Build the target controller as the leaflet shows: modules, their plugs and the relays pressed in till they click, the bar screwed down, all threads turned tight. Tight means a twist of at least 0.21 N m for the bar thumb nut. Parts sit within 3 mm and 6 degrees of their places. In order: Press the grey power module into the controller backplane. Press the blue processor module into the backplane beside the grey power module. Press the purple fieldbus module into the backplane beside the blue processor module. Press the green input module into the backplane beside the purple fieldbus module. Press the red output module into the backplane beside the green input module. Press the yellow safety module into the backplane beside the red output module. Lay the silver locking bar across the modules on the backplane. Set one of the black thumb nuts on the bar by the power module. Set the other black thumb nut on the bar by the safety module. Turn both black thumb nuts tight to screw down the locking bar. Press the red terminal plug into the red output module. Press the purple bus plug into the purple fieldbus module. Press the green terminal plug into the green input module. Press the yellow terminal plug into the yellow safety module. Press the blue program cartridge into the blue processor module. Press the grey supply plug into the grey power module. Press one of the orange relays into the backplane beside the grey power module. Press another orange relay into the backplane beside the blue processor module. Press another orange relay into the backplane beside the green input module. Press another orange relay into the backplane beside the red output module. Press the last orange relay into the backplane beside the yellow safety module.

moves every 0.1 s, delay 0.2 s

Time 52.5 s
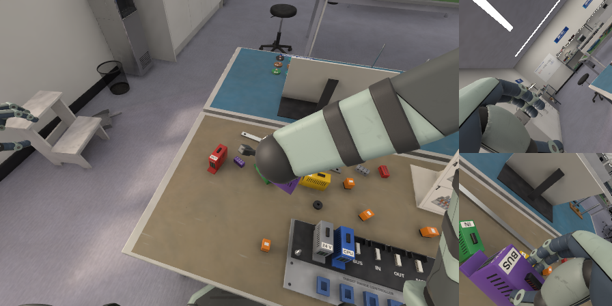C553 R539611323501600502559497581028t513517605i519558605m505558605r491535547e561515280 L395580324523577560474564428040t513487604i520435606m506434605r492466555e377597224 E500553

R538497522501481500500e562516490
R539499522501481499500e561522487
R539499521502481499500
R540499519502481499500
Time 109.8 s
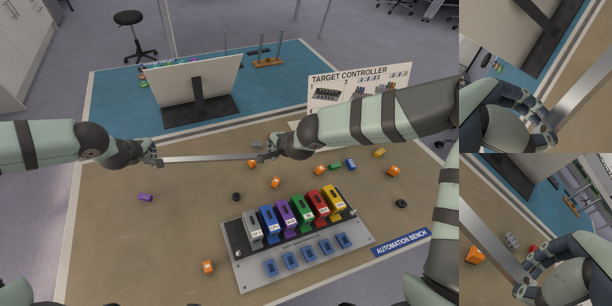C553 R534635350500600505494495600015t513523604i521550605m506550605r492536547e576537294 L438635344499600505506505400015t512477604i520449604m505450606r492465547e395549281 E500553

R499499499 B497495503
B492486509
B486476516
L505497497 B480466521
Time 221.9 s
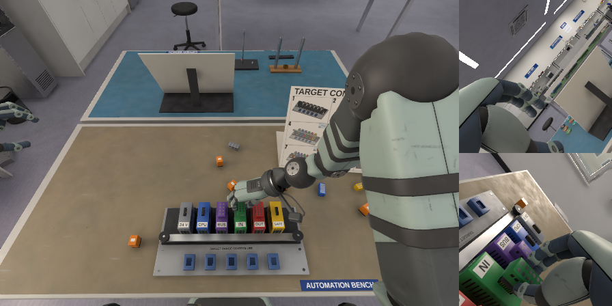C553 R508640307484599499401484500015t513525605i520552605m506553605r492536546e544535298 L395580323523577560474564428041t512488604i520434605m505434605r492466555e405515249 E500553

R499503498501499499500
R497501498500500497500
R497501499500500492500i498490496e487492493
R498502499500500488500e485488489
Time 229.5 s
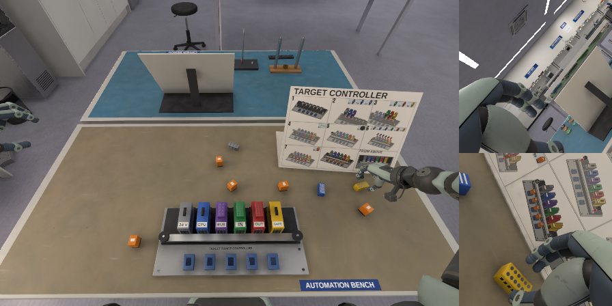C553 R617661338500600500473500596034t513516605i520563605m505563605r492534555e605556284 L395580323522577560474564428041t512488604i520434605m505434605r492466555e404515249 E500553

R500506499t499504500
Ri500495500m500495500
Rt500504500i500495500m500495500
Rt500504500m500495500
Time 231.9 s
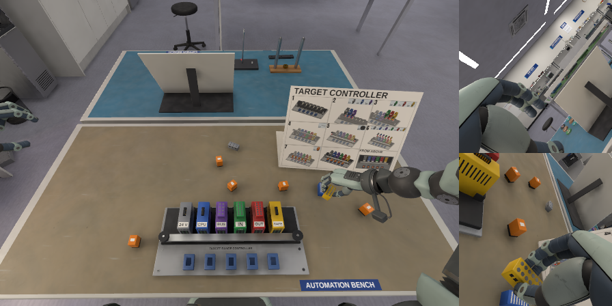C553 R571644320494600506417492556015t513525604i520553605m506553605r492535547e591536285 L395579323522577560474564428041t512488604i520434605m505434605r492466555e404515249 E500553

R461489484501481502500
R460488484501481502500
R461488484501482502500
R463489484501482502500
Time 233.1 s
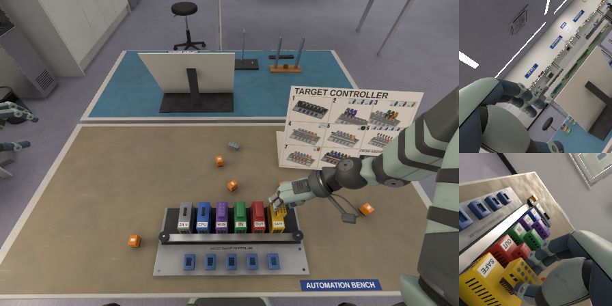C553 R535638306485599501401485498015t513525604i520553605m506553605r492536547e571531292 L395580323523577560474564428041t512488604i520434605m505434605r492466555e404515249 E500553

hold
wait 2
R502500499t503517494
hold
hold
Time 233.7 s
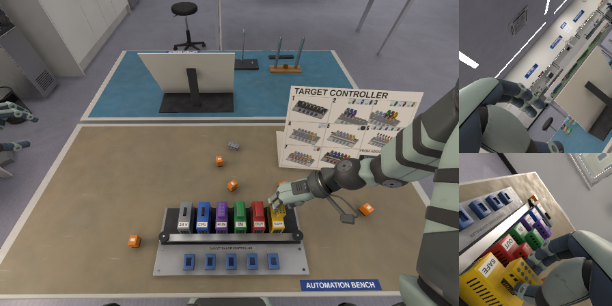C553 R535638306485599501401485498015t513525604i520553605m506553605r492536547e571531292 L395579323523577560474564428041t512488604i520434605m505434605r492466555e404515249 E500553

hold
R500505501
R499510503499500501500
R499510503
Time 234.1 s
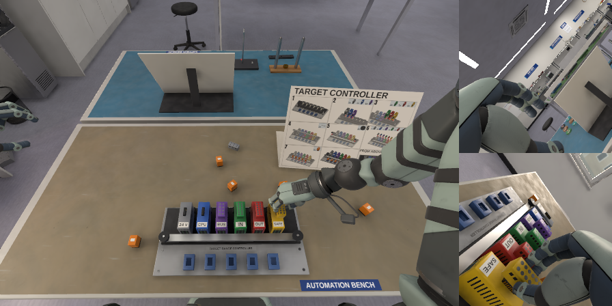C553 R535638306485599501401485498015t514525604i520553605m506552605r492536547e571532293 L395579323523577560474564428041t512488604i520434605m505434605r492466555e404515249 E500553

R500507501
R499503499
R498501498500500497500
R497501499500500492500
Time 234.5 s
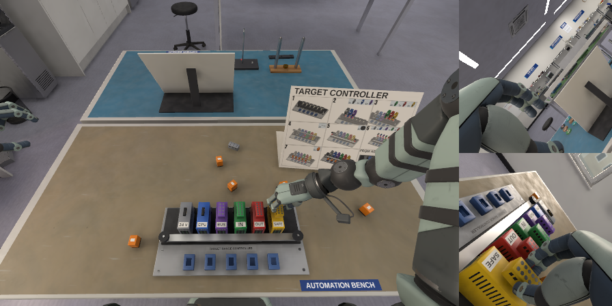C553 R534642307484599500401484498015t514525604i520553605m506552605r492536547e572535295 L395580323523577560474564428041t512488604i520434605m505434605r492466555e404515249 E500553

R497502499500500488500
R499503499500500490500t500517495
R500503499
hold
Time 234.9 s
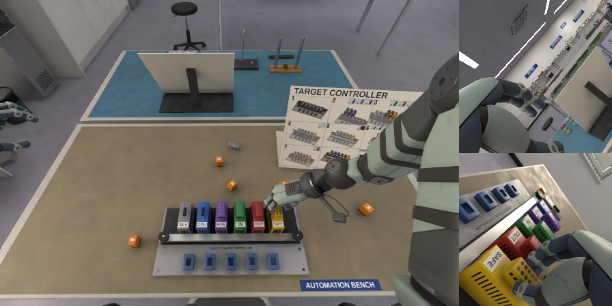C553 R534643307497600500400497498015t514525604i520553605m506552605r492536547e564531294 L395580323523577560474564428041t512488604i520434605m505434605r492466555e404515249 E500553

R502502499
hold
hold
R502508499t502523491i498489496m498489495
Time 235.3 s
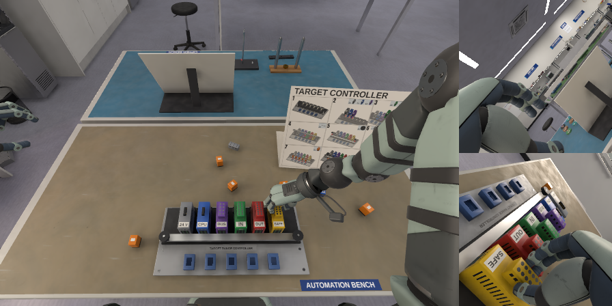C553 R534644307498600500400498498015t513525604i520552605m506552605r492536547e563531295 L395579323523577560474564428041t512488604i520434605m505434605r492466555e404515249 E500553

R503514498t505539478i497480491m498481490r500500501
R504516498500500499500t509550460i495472485m498473483
R504516498t509550459
R504515497i491475486r500500499
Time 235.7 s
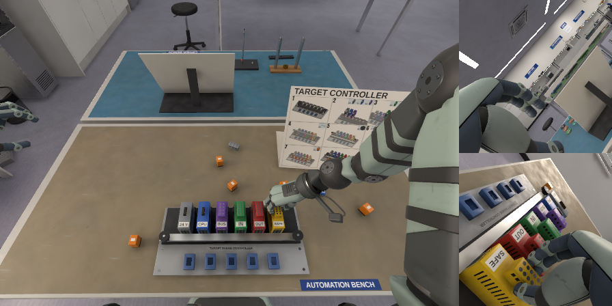C552 R534645308498600501400498498013t513525604i524551604m505551603r492536548e564533296 L395580323523577560474564428041t512488604i520434605m505434605r492466555e404515250 E500553

Ri494473485
hold
hold
R503507500t509547467i496476488m499477487
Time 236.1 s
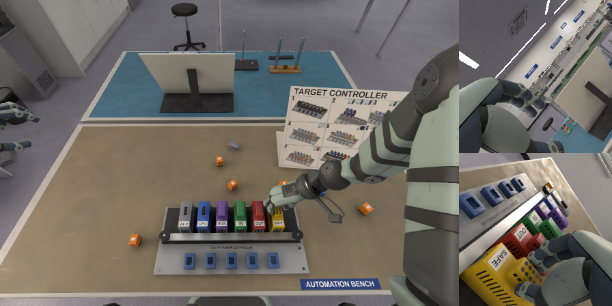C552 R534645308498600501400498498013t512525603i520551604m505551603r492536547e564533297 L395580324523577560474564428041t512488604i520434605m505434605r492466555e404515250 E500553

R502500500t508543473i497479490m499480490
R502497500t507540477i497480492m499481491
R501496500t505538479i497481492m499482491
R501496500t505537481i498482492m498482491
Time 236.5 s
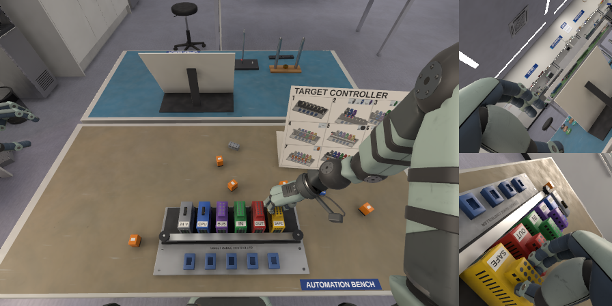C553 R534644307499600500400499498013t513526604i519552605m506551604r492536547e563532295 L395580323523577560474564428041t512488604i520434605m505434605r492466555e405515249 E500553

Rt504535482i500482492m498483491
R501497500501500501500t504535483i501483493m499483492
R501497499t503534483
Ri497485494m495484492
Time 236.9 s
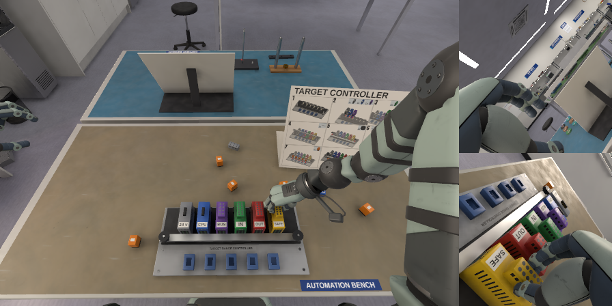C553 R534644307498600500400498498014t514525604i521551605m509551604r492536547e563532295 L395579323523577560474564428041t512488604i520434605m505434605r492466555e405515248 E500553

Rt501527489i497489496m496487494
R501499499t500510498i499496499m499496499
R500500500t500499500i500500499m502500500
Ri500501500
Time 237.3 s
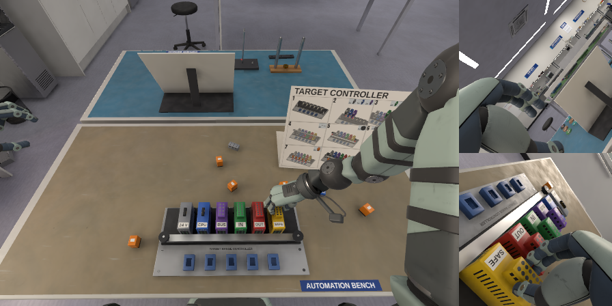C553 R534644307498600501400498498015t514523605i521552605m508551605r492536547e563532295 L395579323523577560474564428041t512488604i520434605m505434605r492466555e404515248 E500553

Rt500500499m501501500
Rt500500499i500501500m501501499
R501497500t500498499i500503500m501503499
R503486500t499495500i500506500m500507500r500499502
R507476502t499493500i499509500m499509500r500499504
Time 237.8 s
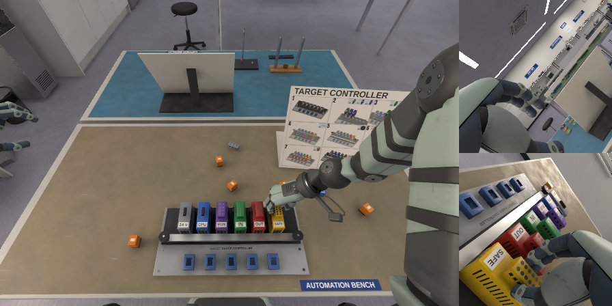C553 R534644307498600501400498498019t514521604i522553605m509553604r492536547e563532295 L395579323523577560474564428041t512488604i520434605m505434605r492466555e404515249 E500553

R521474509501501500500t499496500i499506500m498506501r500500505
R536478518500503500500t499499500i499503500m497503501r500499505
R547487524500504500500r500499504
R551495526500505500500t499499500i499502500m498502500r500499503
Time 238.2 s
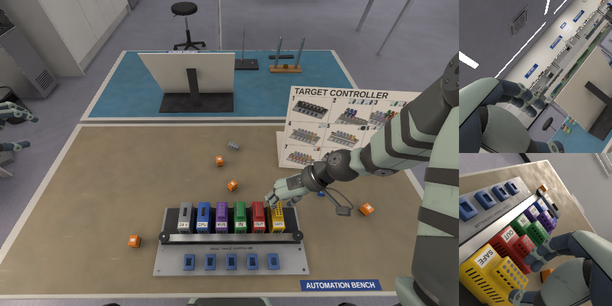C553 R539635310498600501400498499033t514516604i521561605m508561605r492535551e568525289 L395580323523577560474564428041t512488604i520434605m505434605r492466555e405515249 E500553

R551500526500506499500t499496500i499505500m499505500
R550500527500508499500r500500501
R549502526500509499500i500503500
R548506525500509499500
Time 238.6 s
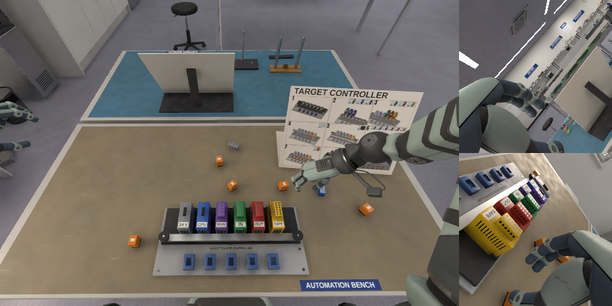C553 R559633322499600501400499507038t513514604i520564605m506565605r492534555e579529287 L395579323523577560474564428041t512488604i520434605m505434605r492466555e404515249 E500553

R542519521500508499500
R534532518500507500500
R521541511500506500500
R509541504500505499500
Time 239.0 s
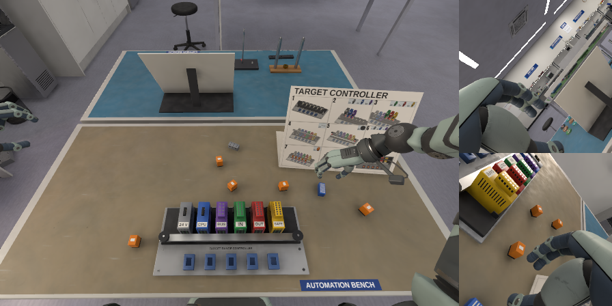C553 R578639332500600501402500519041t512513604i520566605m506567605r492534555e591541290 L395579323523577560474564428041t512488604i520434605m505434605r492466555e404515249 E500553

R502534500
R499524499
R499513499
R500505499
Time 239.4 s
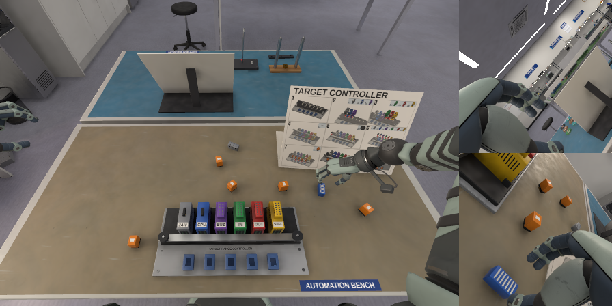C553 R582654334500600500403500524041t512512604i520566605m506567605r492534555e593553293 L395579323522577560474564428041t512488604i520434605m505434605r492466555e404515248 E500553

hold
hold
hold
hold
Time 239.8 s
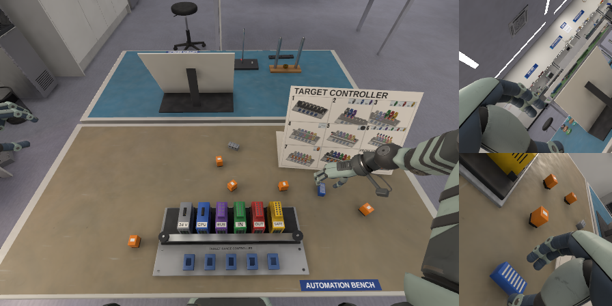C553 R582656334500600500403500524041t512512604i520566605m506567605r492534555e593554294 L395579323522577560474564428041t512488604i520434605m505434605r492466555e404515249 E500553

R499499499
hold
R499499499
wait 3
R498508499t500504500i500497500m500496500
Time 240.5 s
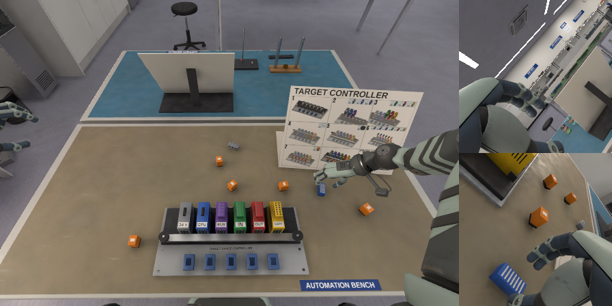C553 R581656334500600500403500524041t512512604i520566605m506567605r492534555e593554294 L395579323523577560474564428041t512488604i520434605m505434605r492466555e404515249 E500553

R496517499t500505500i500495500m500495500
R497520499t500505500m500495500
R499516499500500501500t500504500i500495500m500495500
R500509499t500504500i500495500m500495500
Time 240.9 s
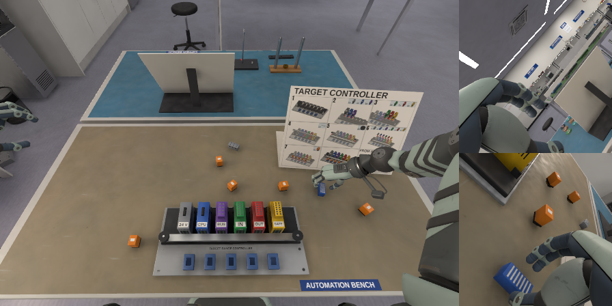C553 R580662334500600500403500524033t512517604i520562605m505562605r492534555e593558295 L395579323523577560474564428041t512488604i520434605m505434605r492466555e404515249 E500553

R500503499500500500500m500495500
Rt500503500i500495500m500495500
Rt500504500i500495500m500495500
Ri500495500m500495500
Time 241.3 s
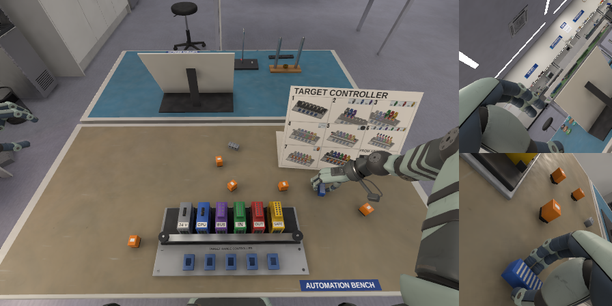C553 R580664334500600500403500524024t513520604i520557605m505556605r492534555e593561296 L395579323522577560474564428041t512488604i520434605m505434605r492466555e404515249 E500553

R500499499t500504500i500495500m500495500
Rt500499500i500495500
Rt500502500i500499500m500498499
Rt501510498i499497499m500496498r500500499
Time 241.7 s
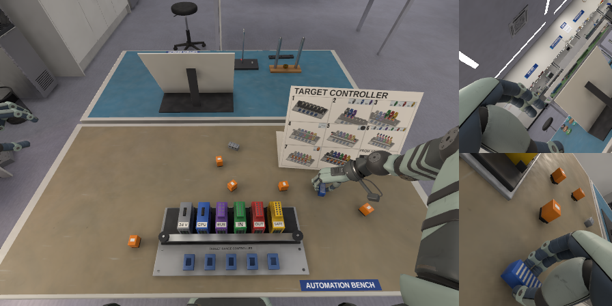C553 R580664334500600500403500524018t512521605i520551606m506551606r492534555e593561295 L395579323522577560474564428041t512488604i520434605m505434605r492466555e404515249 E500553

Rt502518495i499495498m499494497r500500497
R500497499t502519494i499493497m499493496
R500486499t501518494i499491497m499491496
R500471499r500500498
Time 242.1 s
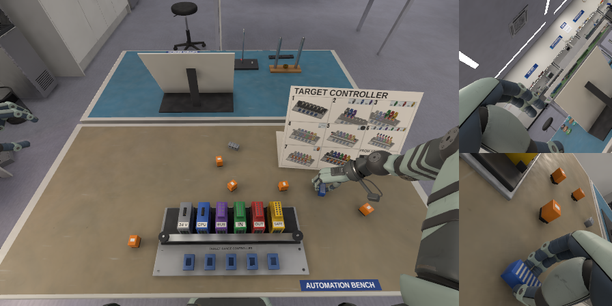C553 R580663334500600500403500524015t513524604i520552605m505552605r492534552e593560295 L395579323522577560474564428041t512488604i520434605m505434605r492466555e404515248 E500553

R500457499t501517495r500500498
R499449498500499501500r500500498
R494446497
R487447495500498501500r500500498
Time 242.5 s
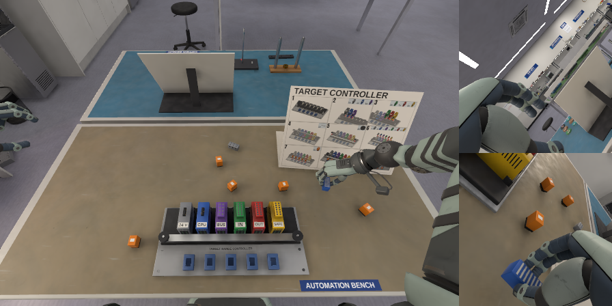C553 R580648334500600500403500524015t513524604i520551605m505551605r492534550e592547292 L395579323522577560474564428041t512488604i520434605m505434605r492466555e404515248 E500553

R473457492500498501500
R460471488500497502500
R450485486500497502500r500501499
R446494485501496502500
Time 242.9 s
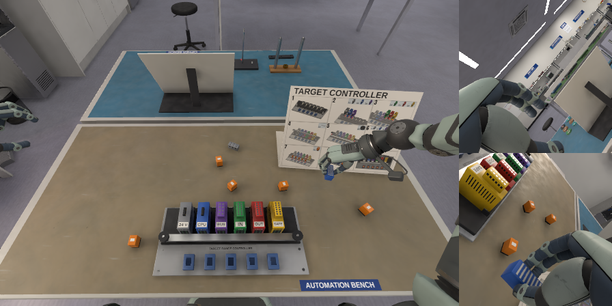C553 R567630330498600500402498520015t513524604i520551605m505551605r492534549e585532287 L395579323522577560474564428041t512488604i520434605m505434605r492466555e404515249 E500553

R446499484501496502500
R446500484501496503500r500501499
R446499484500495503500
R447499484500495503500
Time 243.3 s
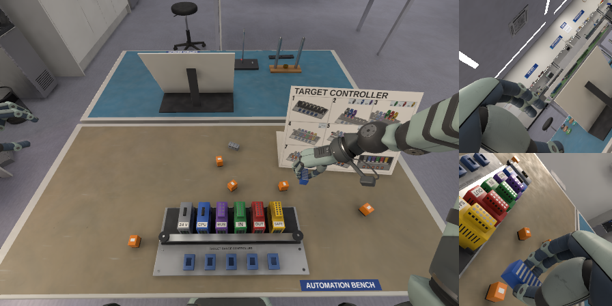C553 R544630324495600501401495515015t513524604i520551605m505551605r492535548e574526287 L395580323523577560474564428041t512488604i520434605m505434605r492466555e404515249 E500553

R447499484501495503500
R446500484501495504500
R446499484500495503500
R446499483500496503500
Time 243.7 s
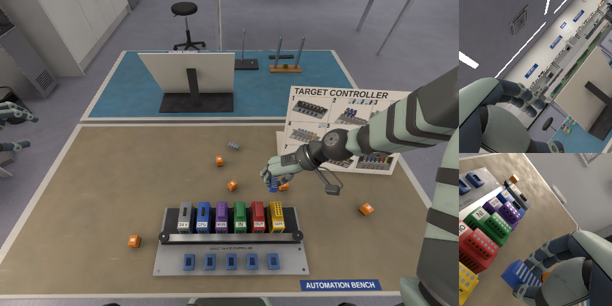C553 R525629319491600502401491508015t513524604i520551605m505551605r492536547e563524289 L395580323523577560474564428041t512488604i520434605m505434605r492466555e404515249 E500553

R447499484501497503500
R447500484501497502500
R446500484500497502500
R448502485500498502500
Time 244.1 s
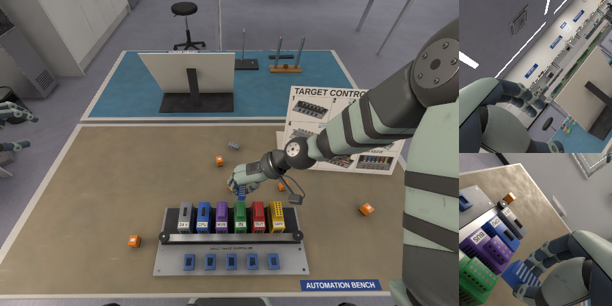C553 R499630311488599501401488502015t513524604i520551605m505551605r492536547e550524290 L395580323523577560474564428041t512488604i520434605m505434605r492466555e404515249 E500553

R454508486
R465514489500499501500e480514508
R479518493e494518514
R493518497e500518514
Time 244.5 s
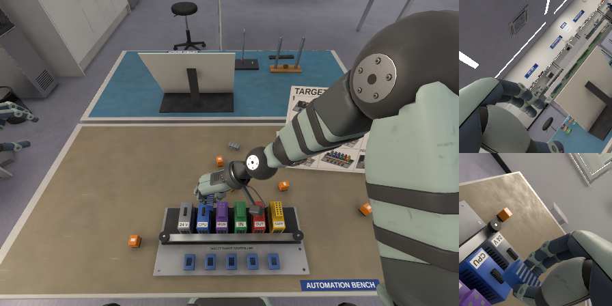C553 R483633307487599501401487501015t513524604i520551605m505551605r492536547e538528291 L395580323523577560474564428041t512488604i520434605m505434605r492466555e405515249 E500553

R500512499e500512509
hold
hold
hold
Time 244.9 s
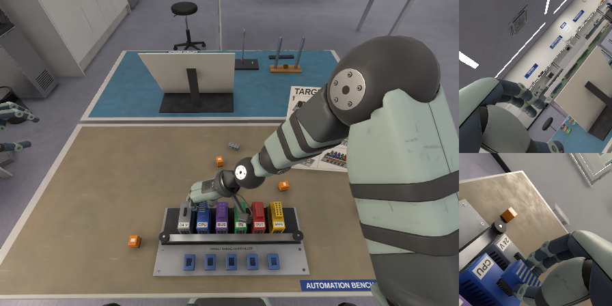C553 R480639306486599500401486501015t513524604i520551605m505551605r492536547e538533294 L395580323522577560474564428041t512488604i520434605m505434605r492466555e404515248 E500553

hold
hold
R502500500
R503500500
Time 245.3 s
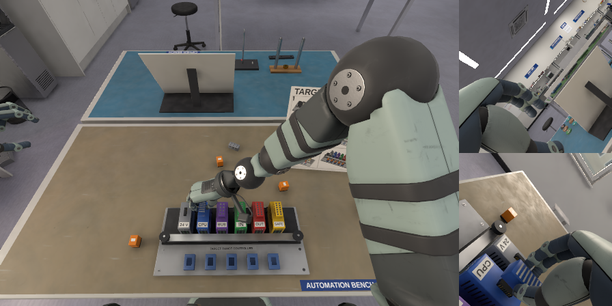C553 R480639306486599501401486500015t513524604i520551605m505551605r492536547e538533294 L395580323523577560474564428041t512488604i520434605m505434605r492466555e405515249 E500553

hold
hold
Rt501518494i498491497m500492497
hold
R501502498500499500500
